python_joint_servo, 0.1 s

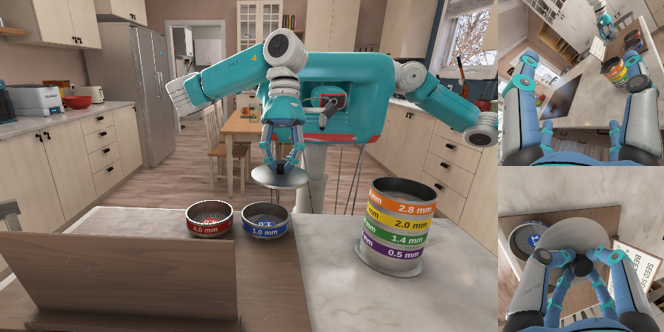R joints 70 40 -47 97 62 -102 108, 537 -165 203, 34 -2 -94, 63 -73 24, 24, tips 0 -19 122, 19 0 123, 0 18 122, -18 0 123. L joints 9 54 30 103 -54 76 -139, 416 401 339, 47 -88 -9, -88 -47 -3, 126, tips 0 73 123, 73 0 123, 0 -73 123, -73 0 123. Torso joints 546. Base. Camera 1006 -193 375, -93 -7 -35, -7 100 0
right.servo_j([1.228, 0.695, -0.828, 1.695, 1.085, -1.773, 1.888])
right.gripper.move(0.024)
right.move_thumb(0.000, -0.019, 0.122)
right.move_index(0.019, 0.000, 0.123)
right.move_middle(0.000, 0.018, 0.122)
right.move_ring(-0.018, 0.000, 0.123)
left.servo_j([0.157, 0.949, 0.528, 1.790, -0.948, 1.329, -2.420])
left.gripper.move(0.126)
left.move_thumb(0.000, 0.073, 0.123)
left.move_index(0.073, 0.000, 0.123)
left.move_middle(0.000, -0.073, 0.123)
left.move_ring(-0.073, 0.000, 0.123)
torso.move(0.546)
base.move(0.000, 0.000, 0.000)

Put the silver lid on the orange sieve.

right.servo_j([1.309, 0.566, -0.870, 1.615, 1.072, -1.790, 1.954])
right.gripper.move(0.009)
right.move_thumb(0.000, -0.013, 0.120)
right.move_index(0.010, 0.000, 0.118)
right.move_middle(0.000, 0.010, 0.118)
right.move_ring(-0.009, 0.000, 0.119)
left.servo_j([0.158, 0.949, 0.527, 1.789, -0.948, 1.330, -2.420])
